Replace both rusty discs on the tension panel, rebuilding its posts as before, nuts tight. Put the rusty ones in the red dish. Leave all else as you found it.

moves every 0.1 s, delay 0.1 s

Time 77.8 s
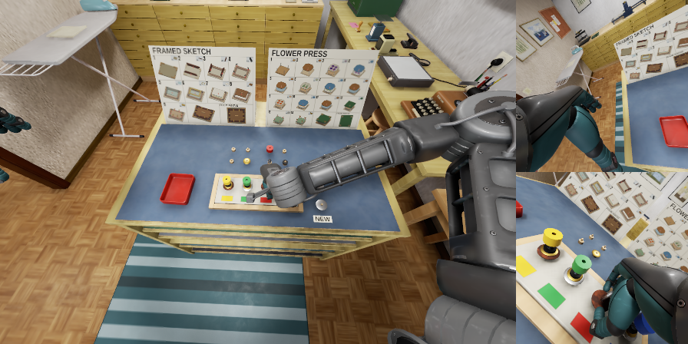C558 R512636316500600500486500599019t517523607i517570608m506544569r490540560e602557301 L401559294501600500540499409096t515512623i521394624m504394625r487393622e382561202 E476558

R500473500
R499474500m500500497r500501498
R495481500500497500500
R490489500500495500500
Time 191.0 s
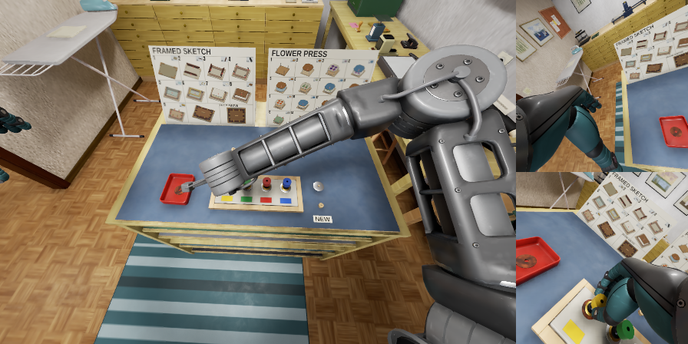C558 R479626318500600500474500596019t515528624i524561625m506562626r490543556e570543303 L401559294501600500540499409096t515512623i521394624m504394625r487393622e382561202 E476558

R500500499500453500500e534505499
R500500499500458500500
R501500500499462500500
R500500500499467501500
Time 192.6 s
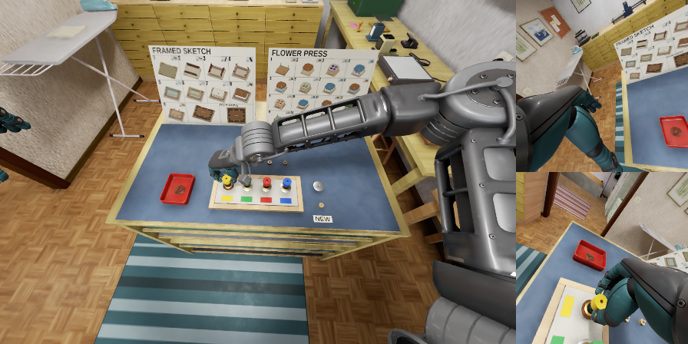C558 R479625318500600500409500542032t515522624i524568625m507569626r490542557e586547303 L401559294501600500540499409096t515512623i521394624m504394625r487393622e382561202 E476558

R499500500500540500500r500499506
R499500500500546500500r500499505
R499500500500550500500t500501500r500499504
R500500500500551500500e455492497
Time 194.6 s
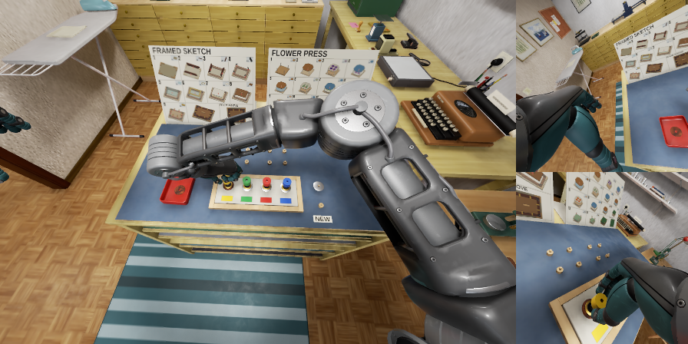C558 R479625318500600500591500542024t515527624i524566626m507567625r490540566e541552300 L401559294501600500540499409096t515512623i521394624m504394625r487393622e382561202 E476558

Rt500504500i500494500m500495500
Rt500501500i500498500m500499500
Rt500509497i499496498m499497498r500500499
Rt501518495i499492497m499493497r500500497
R500501500500498500500t502522493i498489496m499490496
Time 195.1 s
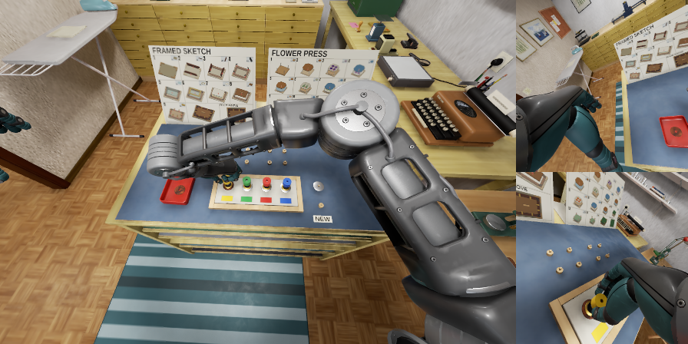C558 R479625318500600500591500542020t515529624i524563626m506565625r490540565e541552300 L401559294501600500540499409096t515512623i521394624m504394625r487393622e382561202 E476558

R500500500500488500500t502520493r500500497
R501500500500475500500t501520493i498488496m500489496r500500497e512487501
R501500500500461500500
R501500500500451500500r500500497
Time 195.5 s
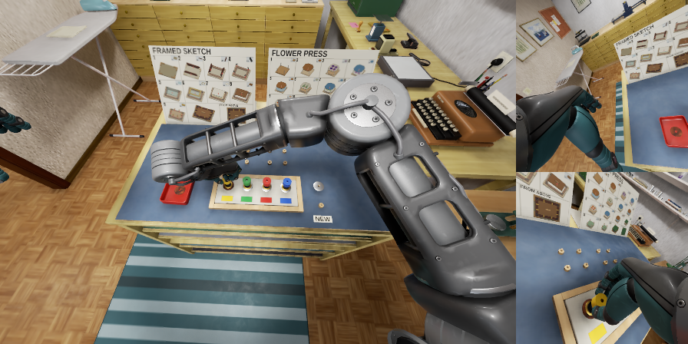C558 R479625318500600500578500563019t516530624i524563625m506564625r490540561e543550300 L401559294501600500540499409096t515512623i521394624m504394625r487393622e382561202 E476558

R500500500500446500500t501521493m500490496r500501497
R500500500500445500500
R500500500500445500500
R501500500500445500500r500501498
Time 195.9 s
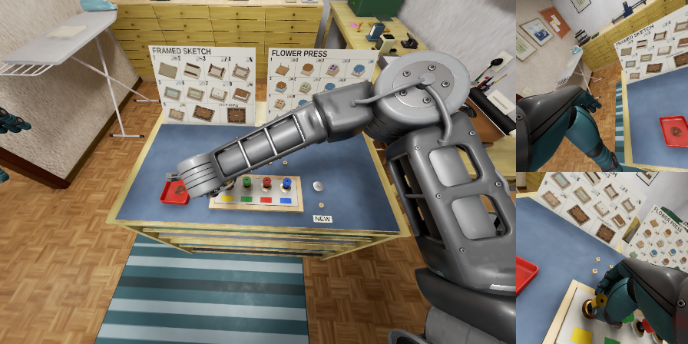C558 R479625318501600500512500599018t516530624i524562625m506564625r490541558e557544302 L401559294501600500540499409096t515512623i521394624m504394625r487393622e382561202 E476558

R501500500500445500500e550501503
R500499500500446500500
R500499500500450500500r500501499
R500499500499455501500e529502498
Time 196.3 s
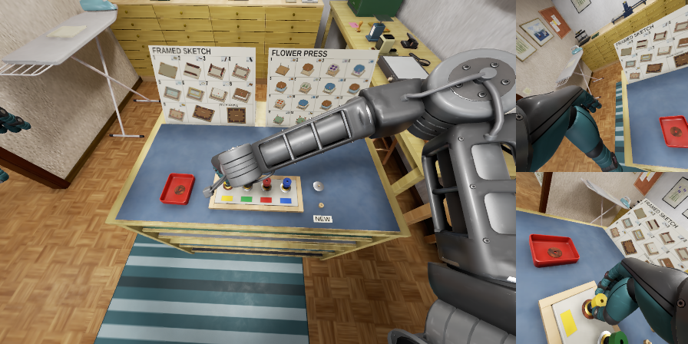C558 R479625318501600501433500574018t516530624i524562625m506564625r490542556e581545303 L401559294501600500540499409096t515512623i521394624m504394625r487393622e382561202 E476558

R501499501499461500500
R500498501500466500500
R500498501500476501500
hold
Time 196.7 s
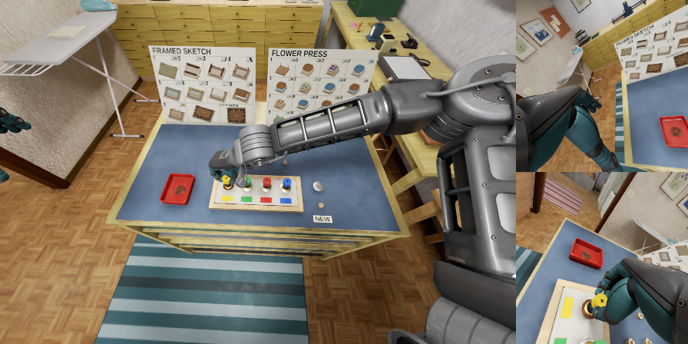C558 R479625318501600500407501538018t515530624i524562625m506564625r490543556e586546303 L401559294501600500540499409096t515512623i521394624m504394625r487393622e382561202 E476558

R500500501500497500500
hold
R500500500500500500500
R500498500
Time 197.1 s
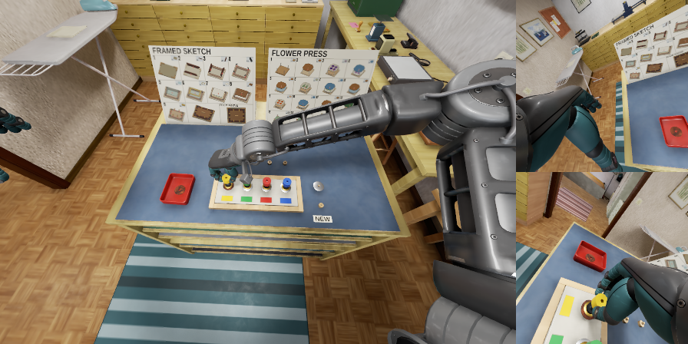C558 R479625318500600500405500532018t515530624i524562625m506564625r490543556e587548303 L401559294501600500540499409096t515512623i521394624m504394625r487393622e382561202 E476558

R500496500
R500494500
R500494500
R500495502500504500500e498493498
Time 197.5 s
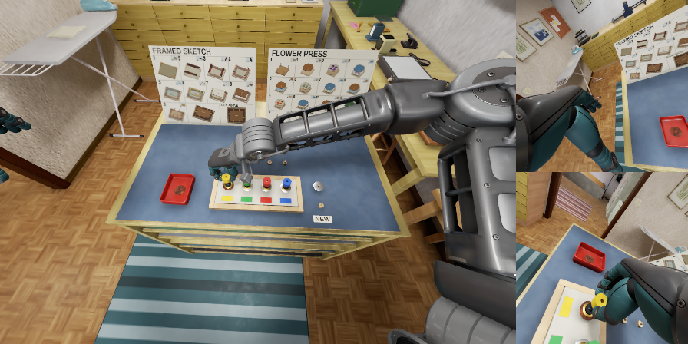C558 R479623318500600500405500532018t515530624i524562625m506564625r490543556e588547303 L401559294501600500540499409096t515512623i521394624m504394625r487393622e382561202 E476558

R500495505500511500500e495489497
R500496510500517500500e493489497
R500498518500519500500e492493498
R500500526500519500500
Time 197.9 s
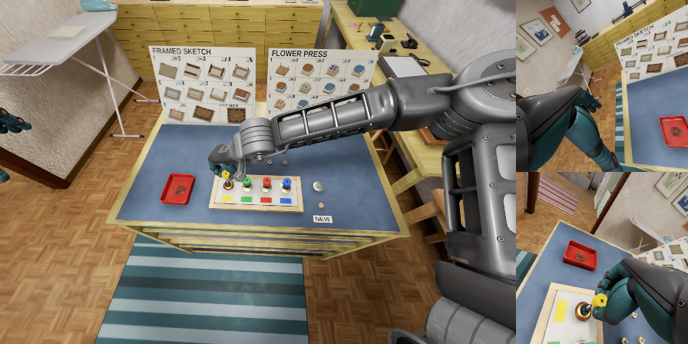C558 R479621322500600500414500551018t515530624i524562625m506564625r490543556e586543302 L401560294501600500540499409096t515512623i521394624m504394625r487393622e382561202 E476558

R500502533500519500500
R500504536500519500500
R500506537500519500500
R500508537500519500500
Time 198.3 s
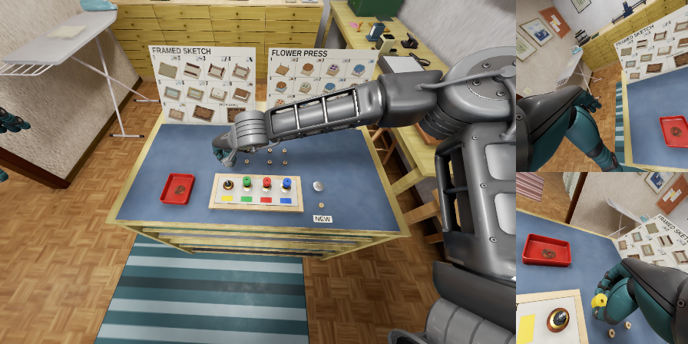C558 R479622336500600499431500572018t515530624i524562625m506564625r490543556e581544303 L401559294501600500540499409096t515512623i521394624m504394625r487393622e382561202 E476558

R500509538501519500500
R500510537501519500500e479504503
R500511537500519500500
R500513535500519500500
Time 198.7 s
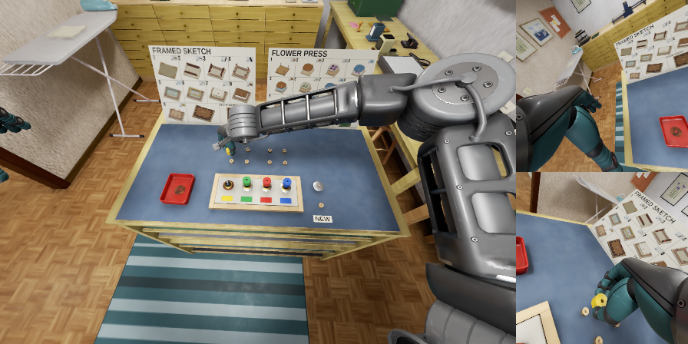C558 R479626350500600500450500587018t515530624i524562625m506564625r490543556e575546304 L401559294500600500540499409096t515512623i521394624m504394625r487393622e382561202 E476558

R500515530501519500500
R500515522501519500500
R500516514501519500500e482516503
R500513508500515500500e488516503
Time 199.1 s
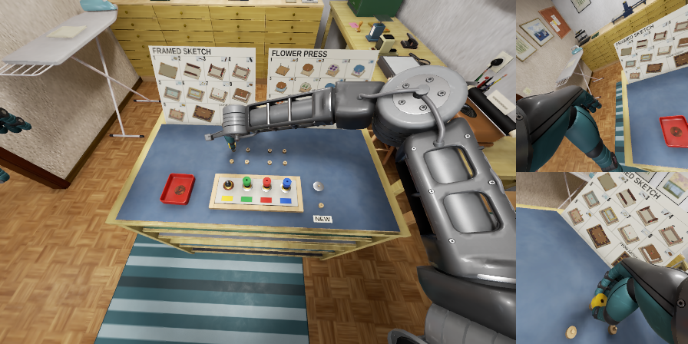C558 R480633362500600500479500598018t515530624i524562625m506564625r490543556e564552306 L401560294500600500540499409096t515512623i521394624m504394625r487393622e382561202 E476558

Re495510502
hold
R500499500501500500500
hold
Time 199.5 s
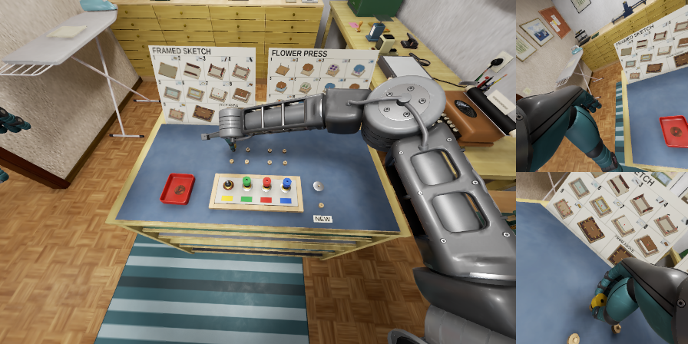C558 R480634362500600500486500599018t515530624i524562625m506564625r490543556e563554306 L401559294501600500540499409096t515512623i521394624m504394625r487393622e382561202 E476558

hold
R500500500
R500501500
R500502500
R500504500499500499500
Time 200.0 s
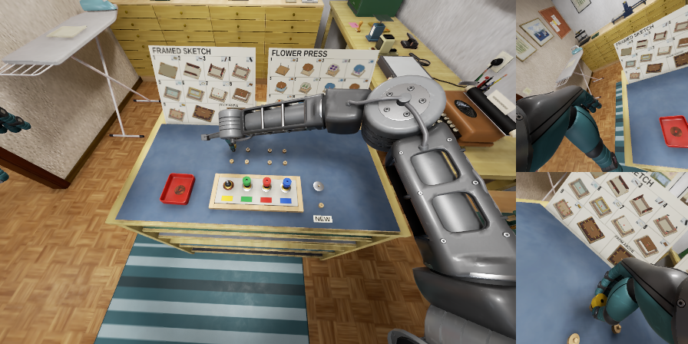C558 R480635362500600501486499599018t515530624i524562625m506564625r490543556e563554306 L401559294501600500540499409096t515512623i521394624m504394625r487393622e382561202 E476558

R500505500
R499506499
R500507499
R500506500
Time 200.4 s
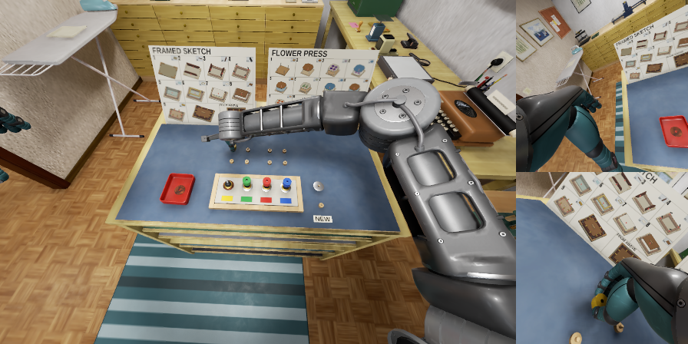C558 R480637362501600500486500599018t515530624i524562625m506564625r490543556e562556306 L401559294501600500540499409096t515512623i521394624m504394625r487393622e382561202 E476558

hold
R500501500
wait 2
Rt501511497i499495499m500495498
R500500500t499500500i500499500m500499500
Rt500498500i500502500m500502500
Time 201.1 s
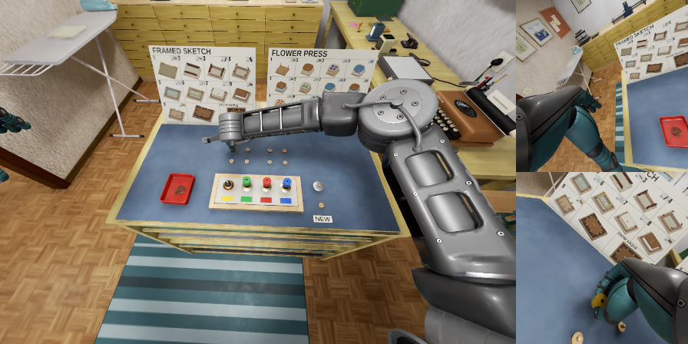C558 R480638362501600500486500599020t515529624i524563626m507565625r490543556e562556306 L401559294501600500540499409096t515512623i521394624m504394625r487393622e382561202 E476558

R500499500t500496500i500504500m500504500
R500498500t500491500i500512500m500511500r500499503
R500496500t500478500i500524500m500522500r500499505
R500490500t500470500i500531500m500530500r500499505
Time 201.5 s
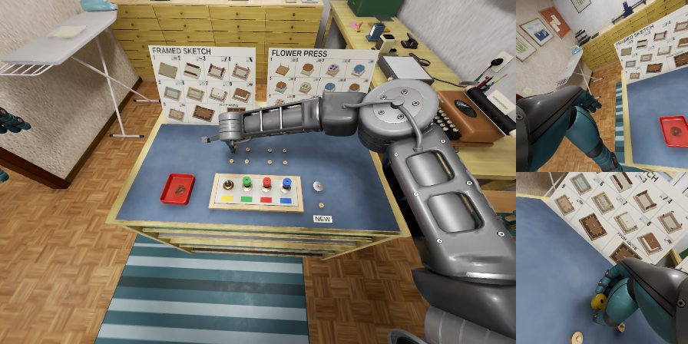C558 R480637362501600500486500599043t515518625i524576626m507577626r490542558e562556306 L401559294501600500540499409096t515512623i521394624m504394625r487393622e382561202 E476558

R500484499t501473499i499527499m500530499r500499506
R500480496t500481498m500519500r500499505
R500480490t500490498i500507499r500499504
R500482478i500505499
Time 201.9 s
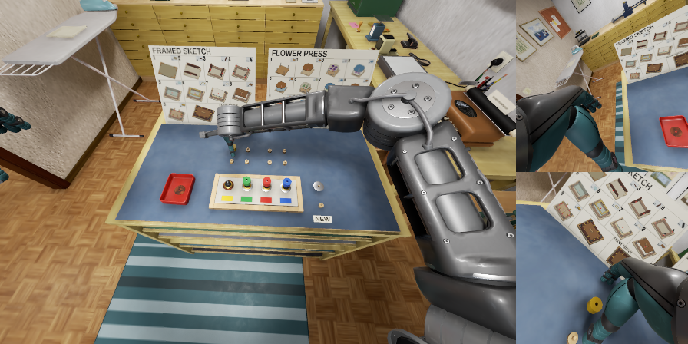C558 R480630360501600500486500599096t515489623i524603625m507606626r490541565e564552305 L401559294501600500540499409096t515512623i521394624m504394625r487393622e382561202 E476558

R500484466
R501486455r500500501
R501488448
R501491444
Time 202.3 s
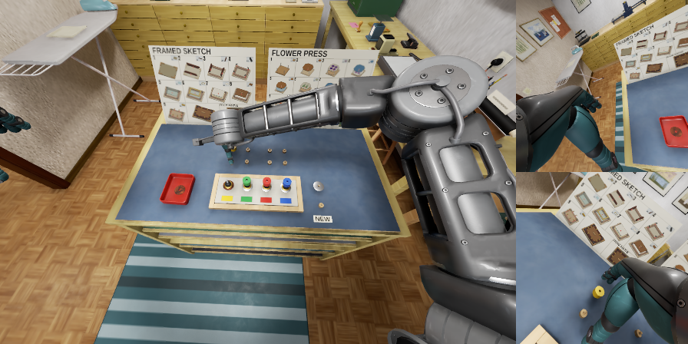C558 R480624343500600500486500599096t515488623i524606624m507606626r490540566e568545304 L401559294501600500540499409096t515512623i521394624m504394625r487393622e382561202 E476558

R500493444e501483493
R501496451
R501498459
R500502472
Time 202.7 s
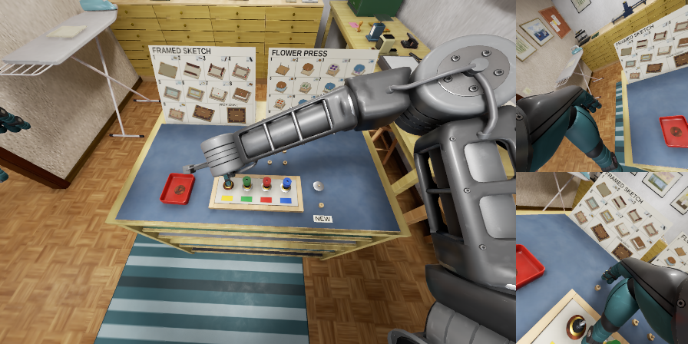C558 R480622325500600500486500599096t515488623i524606624m507606626r490540566e568540302 L401559294501600500540499409096t515512623i521394624m504394625r487393622e382561202 E476558

R499504483
R500504493
hold
hold
